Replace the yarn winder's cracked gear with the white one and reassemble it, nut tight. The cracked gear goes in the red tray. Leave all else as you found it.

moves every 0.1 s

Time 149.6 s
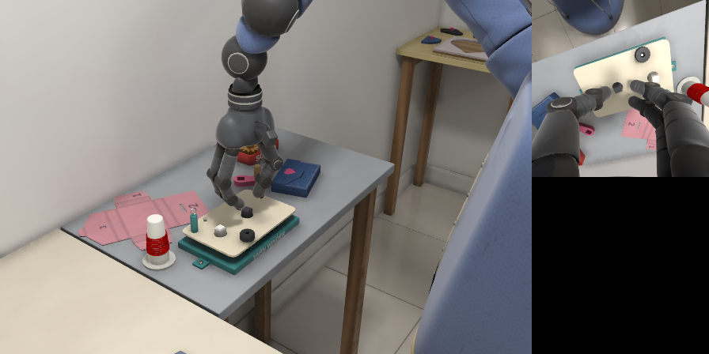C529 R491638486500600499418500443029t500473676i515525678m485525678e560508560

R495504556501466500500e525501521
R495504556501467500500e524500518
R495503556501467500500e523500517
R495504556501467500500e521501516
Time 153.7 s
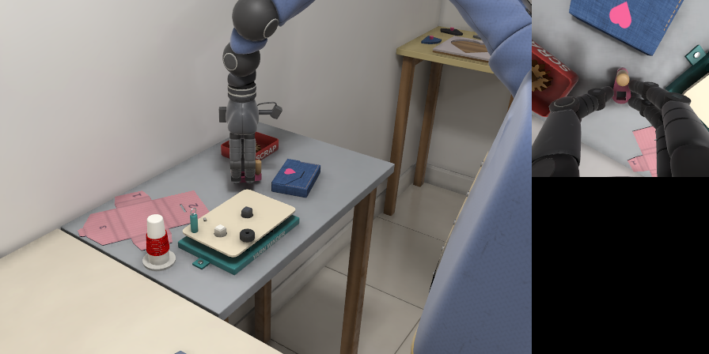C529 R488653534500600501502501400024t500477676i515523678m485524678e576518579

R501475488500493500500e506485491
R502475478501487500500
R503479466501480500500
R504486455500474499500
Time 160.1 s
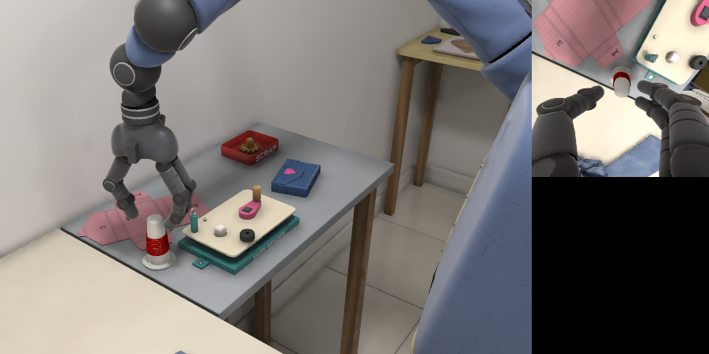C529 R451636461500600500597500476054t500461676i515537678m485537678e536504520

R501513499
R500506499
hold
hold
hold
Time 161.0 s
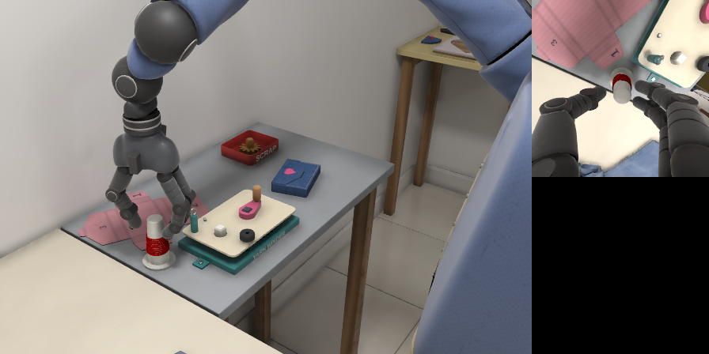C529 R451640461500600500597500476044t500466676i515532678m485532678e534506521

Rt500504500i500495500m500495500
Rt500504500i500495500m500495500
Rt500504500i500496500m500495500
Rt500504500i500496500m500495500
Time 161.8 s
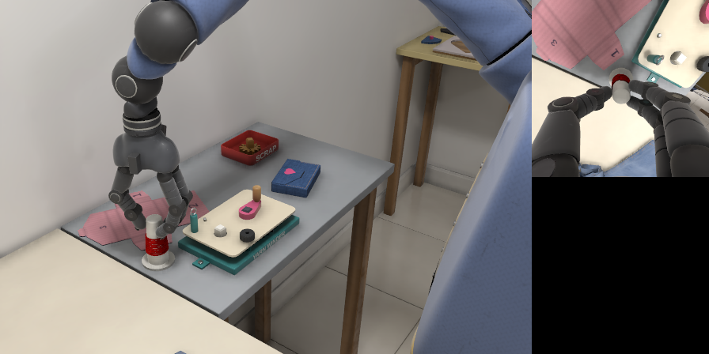C529 R451640461500600500597500476023t500476676i515522678m485520678e534506521

Rt500504500i500496500m500495500
Rt500499500i500500501m500499500
Rt500505498i500496498m500496498
Rt500511496i500492497m500492497
Rt500515495i500489496m500490496
hold
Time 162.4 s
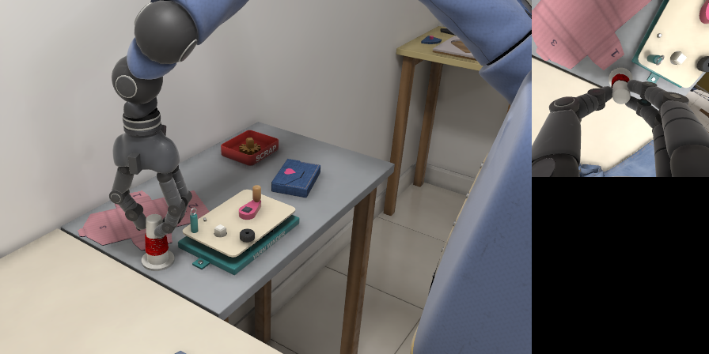C529 R451640461500600500597500476019t500478676i515520678m485518678e534506521

R501496499m500489496
R501490499
R500481499
R500473499e510486495
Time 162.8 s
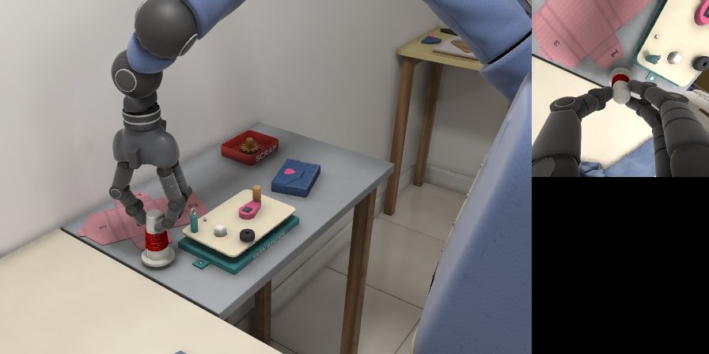C529 R451636461500600500597500476019t500478676i515520678m485518678e535505520

R500467499
R501465498
R504465500500502500500
R508465502500505500500
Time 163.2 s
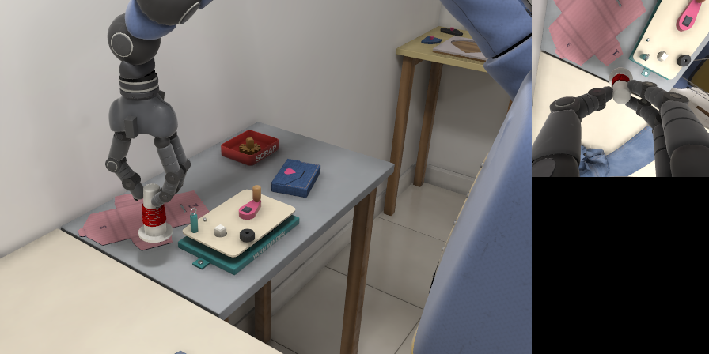C529 R451622461500600500597500475019t500478676i515520678m485518678e542497519

R518468506500511500500
R530474508500519500500e524488519
R539482512500524500500
R543489513500527500500
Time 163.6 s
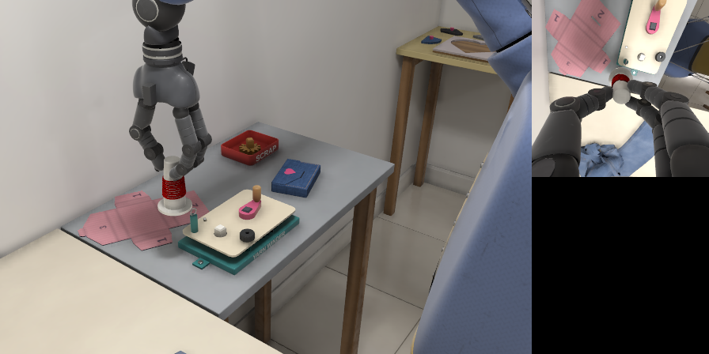C529 R462611464499600499588501452019t500478676i515520678m485518678e552492527

R542500513500526499500
R537510511500523499500
R527520507500517499500
R514527502500509499500e493513513
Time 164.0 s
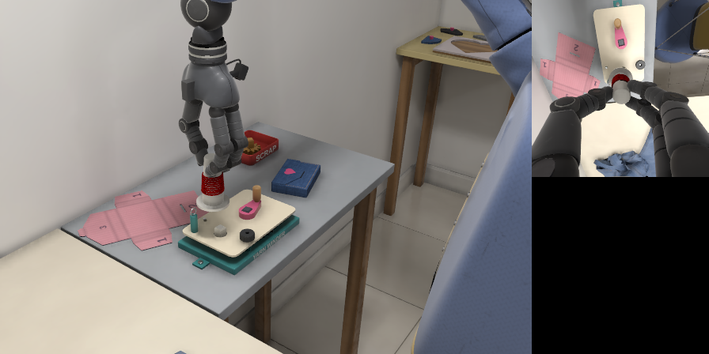C529 R478615470498600499568501426019t500478676i515520678m485518678e559495541

R505527499
R501522498501501499500
R501513499
R501505499500500500500
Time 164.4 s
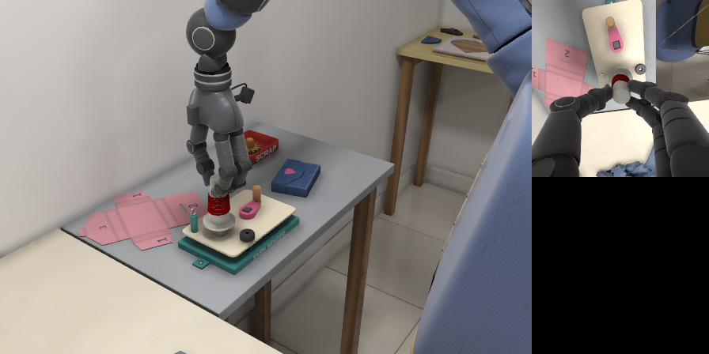C529 R479624470500600500565500424019t500478676i515520678m485518678e554499542

hold
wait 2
R500499499
hold
hold
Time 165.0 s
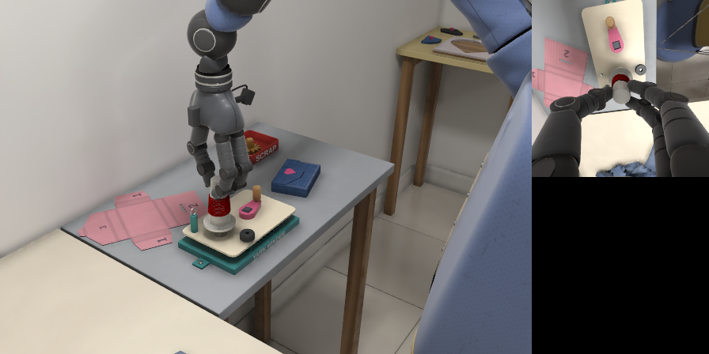C529 R479625470500600500565500424019t500478676i515520678m485518678e554499542

hold
R499500498500500499500
R499501498499500498500
R499504498
R500506498
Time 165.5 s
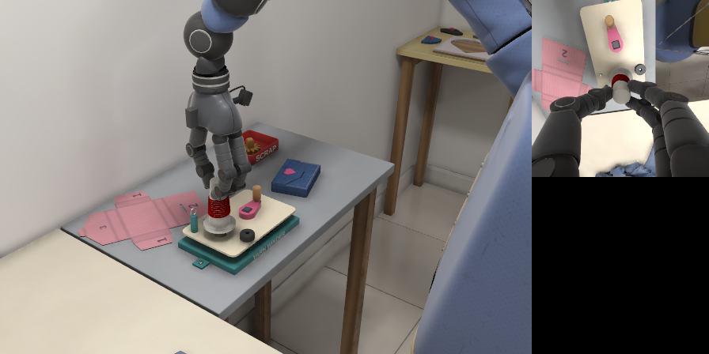C529 R479626470501600499565498424019t500478676i515520678m485518678e553500542

R501508498
R501508498
R500508499
R500507499
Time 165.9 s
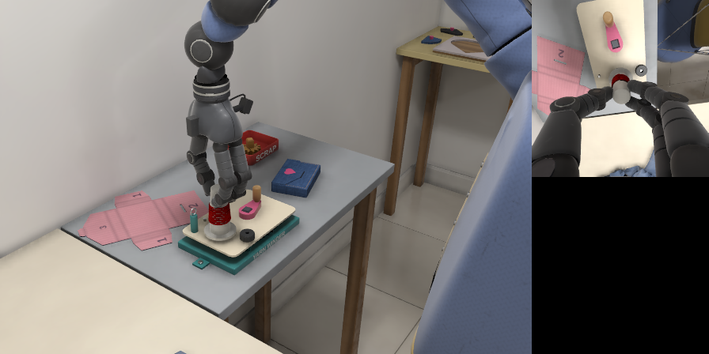C529 R479630469501600499565498424019t500478676i515520678m485518678e551502543

hold
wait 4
Rt500507498i500494499m500495499
Rt500500499i500499500m500499500
Rt500498500i500501500m500501500
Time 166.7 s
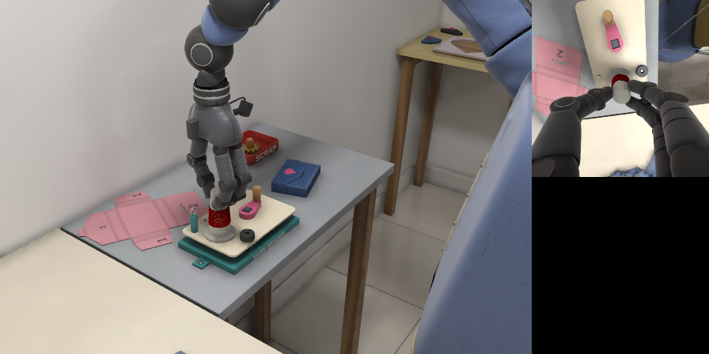C529 R479630469501600499565498424020t500477676i515521678m485519678e551503543

Rt500497500i500503500m500503500
Rt500497500i500504500m500504500
Rt500492500i500509500m500511500
Rt500485500i500516500m500518500
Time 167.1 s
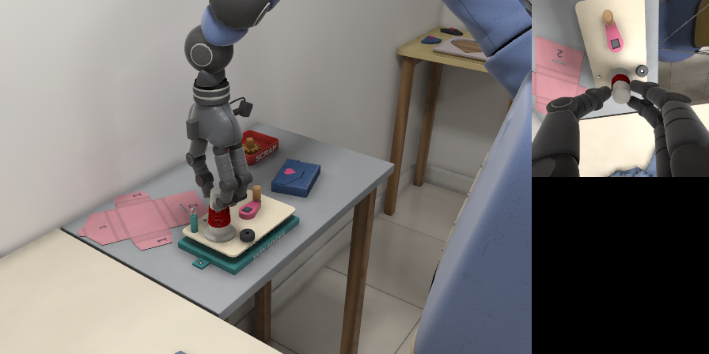C529 R479631470501600499565498424030t500472676i515525678m485524678e551503543

Rt500486500i500515500m500517500
hold
hold
hold
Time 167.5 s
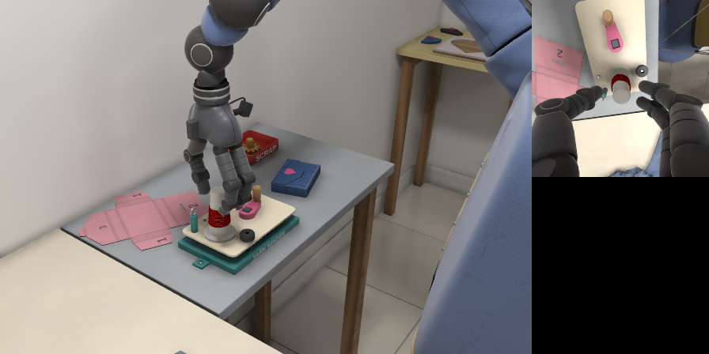C529 R479631469501600499565498424059t500459676i515540678m485540678e551503543

hold
R500496499
R500491499
R500484498e508491497
R501476498
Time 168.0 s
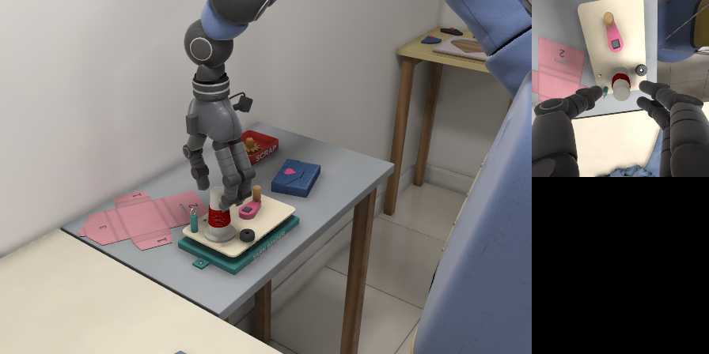C529 R479627470501600499565498424059t500459676i515540678m485540678e553501543

R502469497
R504465496
R509465493501500500500
R516467487e518482492
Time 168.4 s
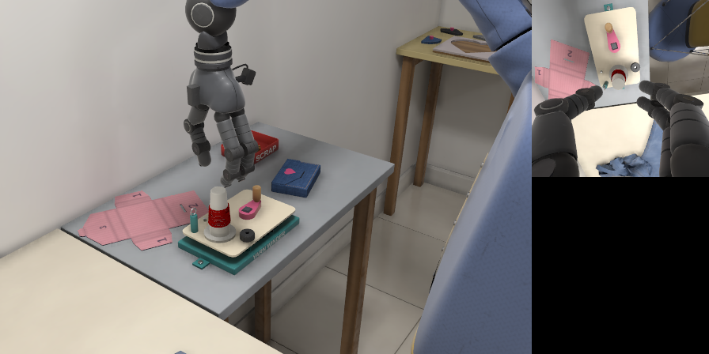C529 R480614468501600499565499424059t500459676i515540678m485540678e559494541

R518474486501500501500
R515483488
R509491492
hold
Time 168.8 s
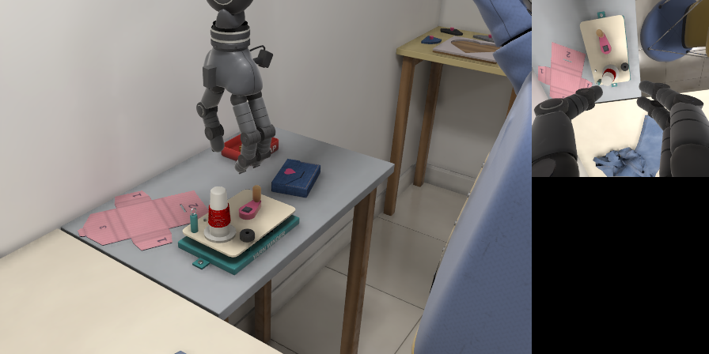C529 R487606464499600500565500424060t500459676i515540678m485540678e565489539

R501499498
hold
hold
hold
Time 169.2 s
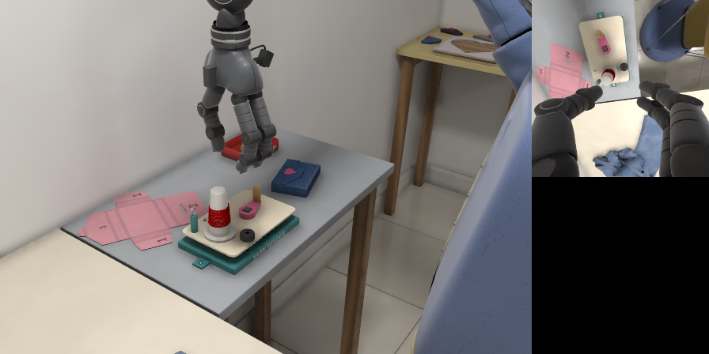C529 R487606464500600500565500424060t500459676i515540678m485540678e565489539

hold
hold
hold
hold
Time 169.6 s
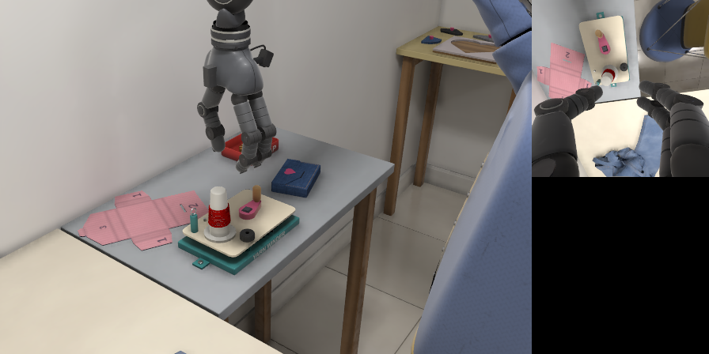C529 R487606464500600500565500424060t500459676i515540678m485540678e565490539

hold
hold
hold
hold
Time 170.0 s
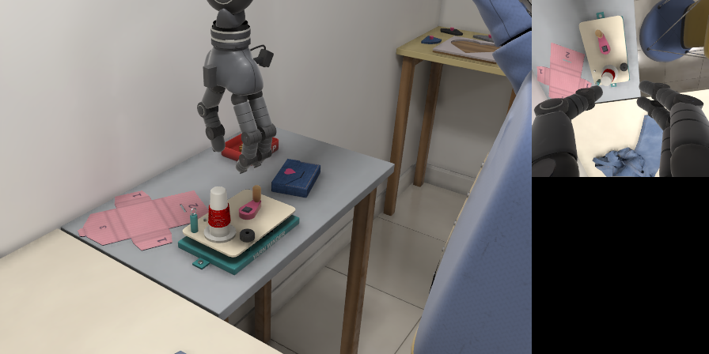C529 R487606464500600500565500424060t500459676i515540678m485540678e565490539

done
